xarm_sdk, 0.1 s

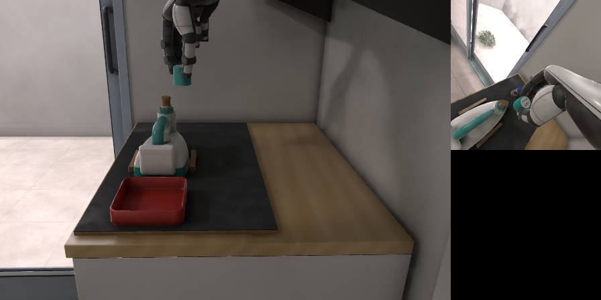R 750 -55 1015, -1 0 -100, 45 89 0, 32, tips 20 39 176, 34 92 178, 9 93 178, -14 61 80, -31 60 72. Base. Camera 84 -648 1157, 76 54 -36, 58 -81 1
arm.set_servo_cartesian([750.4, -54.6, 1015.4, -179.9, -0.7, 153.2])
arm.set_gripper_position(200)
arm.move_thumb(20.4, 38.8, 176.2)
arm.move_index(33.8, 91.7, 178.0)
arm.move_middle(8.5, 92.5, 178.0)
arm.move_ring(-14.0, 60.8, 79.7)
arm.move_little(-31.1, 59.6, 72.4)
base.move(0.0, 0.0, 0.0)

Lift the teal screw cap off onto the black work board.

arm.set_servo_cartesian([772.7, -62.3, 1015.0, -180.1, 0.0, 144.0])
arm.set_gripper_position(106)
arm.move_thumb(22.2, 60.8, 170.3)
arm.move_index(32.2, 81.2, 175.1)
arm.move_middle(8.9, 82.5, 174.6)
arm.move_ring(-14.1, 60.8, 79.7)
arm.move_little(-30.4, 59.1, 72.7)
base.move(0.1, 0.1, 0.0)
